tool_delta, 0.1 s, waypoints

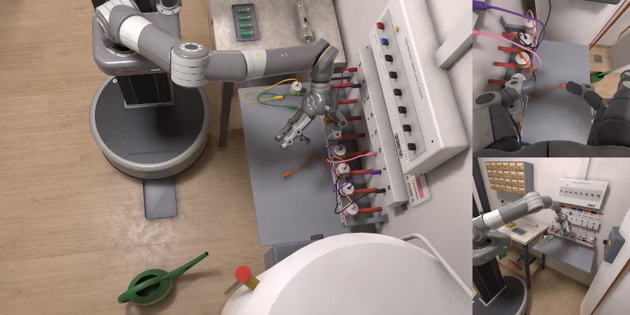R 350 1368 516, 10 74 -67, -98 -3 -18, 53, tips 0 -39 162, 30 124 157, 0 37 164, -30 125 157. Base. Camera 1597, 6 95 31, 100 -6 0

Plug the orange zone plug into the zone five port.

R481560511486488515501t500500500i500500500m500500500r500500500 B500500500
